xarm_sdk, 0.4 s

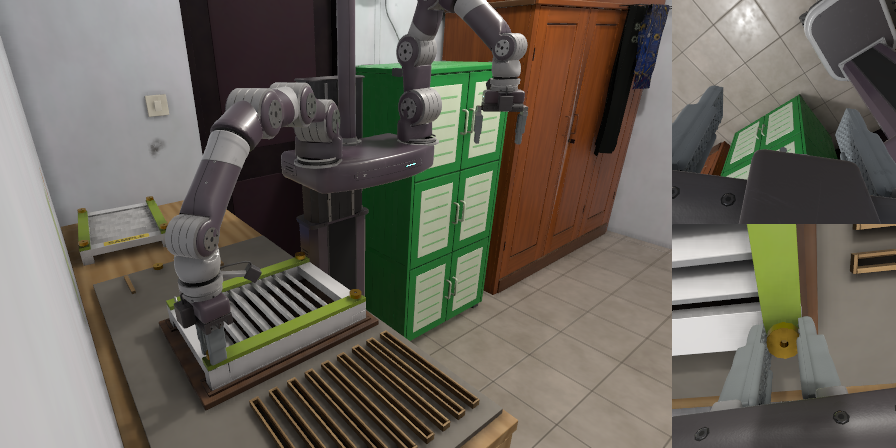R 371 -624 100, 0 1 -100, 100 9 0, 24. L 327 209 354, 0 0 -100, -71 -70 0, 94. Base. Camera 982 -780 592, -75 53 -39, 58 81 -2
right.set_servo_cartesian([370.8, -624.3, 100.2, -179.9, -0.4, 95.2])
right.set_gripper_position(220)
left.set_servo_cartesian([327.0, 209.2, 353.9, 179.9, 0.0, -45.3])
left.set_gripper_position(850)
base.move(0.0, 0.0, 0.0)

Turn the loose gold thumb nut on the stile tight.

right.set_servo_cartesian([370.8, -625.2, 99.8, -180.0, -0.1, 40.3])
right.set_gripper_position(0)
left.set_servo_cartesian([327.3, 209.1, 353.9, 179.9, -0.1, -45.3])
base.move(-0.2, -0.1, 0.0)
